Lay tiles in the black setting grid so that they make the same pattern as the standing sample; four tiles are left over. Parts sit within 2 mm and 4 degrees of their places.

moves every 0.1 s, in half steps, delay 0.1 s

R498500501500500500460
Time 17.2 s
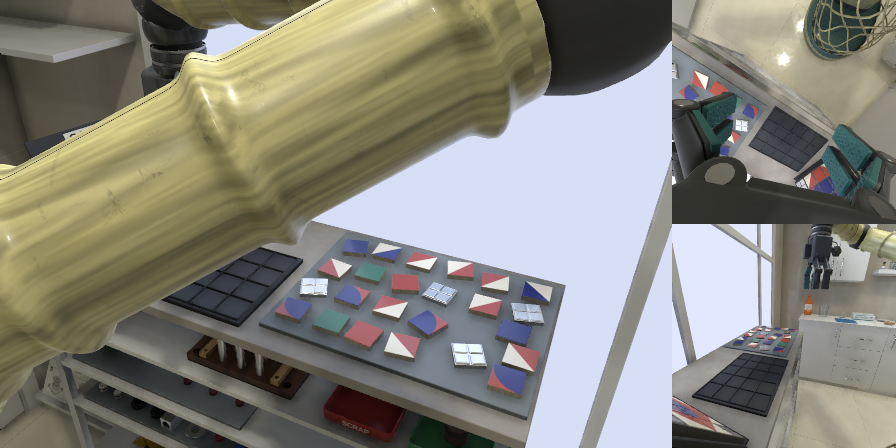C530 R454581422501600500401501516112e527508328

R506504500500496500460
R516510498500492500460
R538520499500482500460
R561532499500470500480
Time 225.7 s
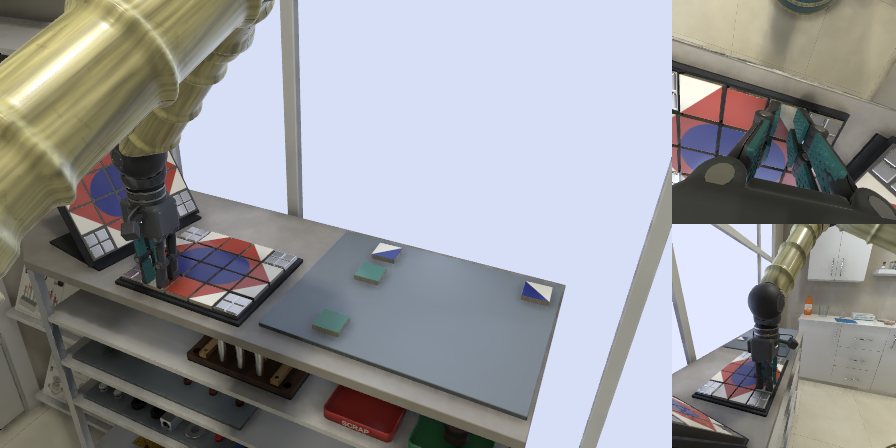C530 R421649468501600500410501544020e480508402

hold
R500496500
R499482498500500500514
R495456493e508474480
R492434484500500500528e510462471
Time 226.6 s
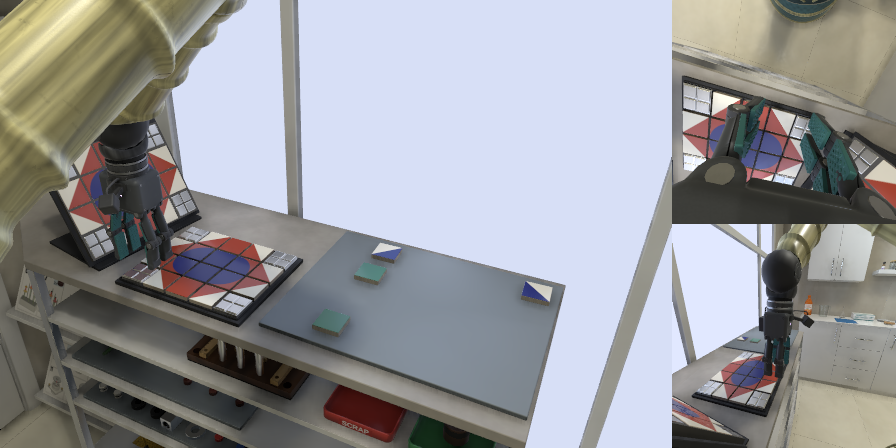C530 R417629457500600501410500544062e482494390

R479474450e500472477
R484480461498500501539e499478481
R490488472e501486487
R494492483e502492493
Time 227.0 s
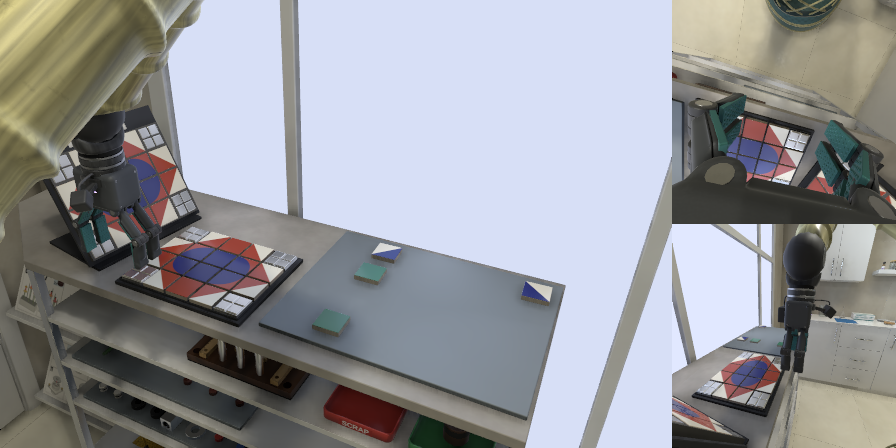C530 R413625448500600500410500544111e482489386

R497498492e501498497
hold
hold
hold
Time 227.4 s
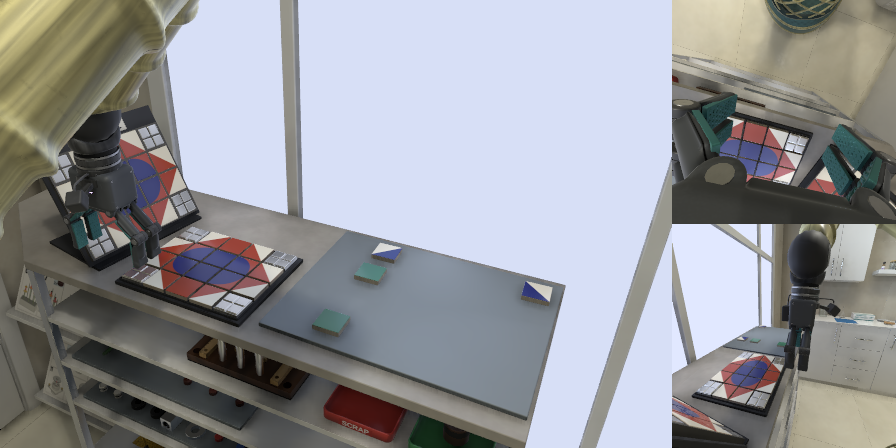C530 R413624447500600500410500544112e482489385

hold
hold
hold
hold
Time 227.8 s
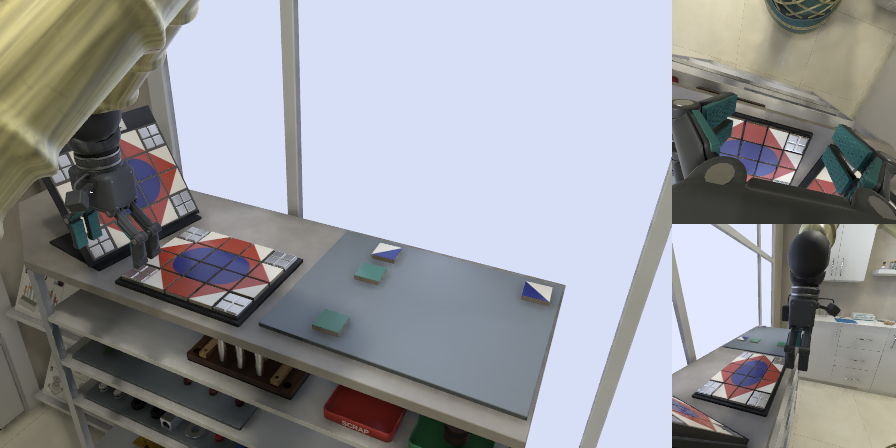C530 R413624447500600500410500544112e482489386

hold
hold
hold
hold
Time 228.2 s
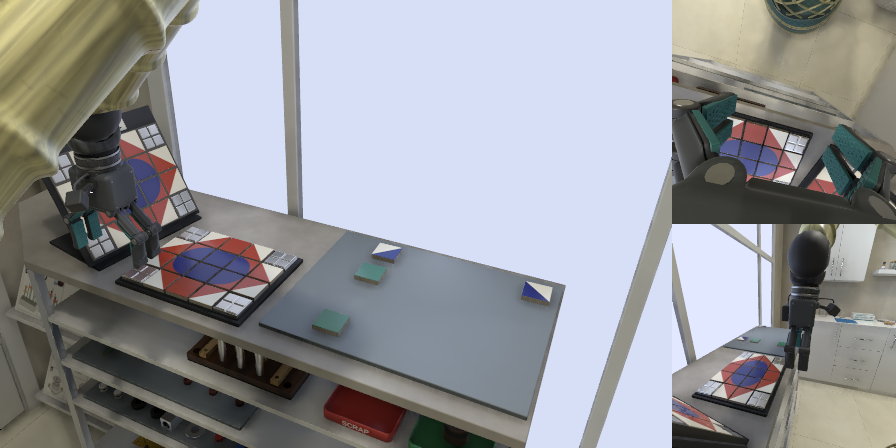C530 R413624447500600500410500544112e482489386

done
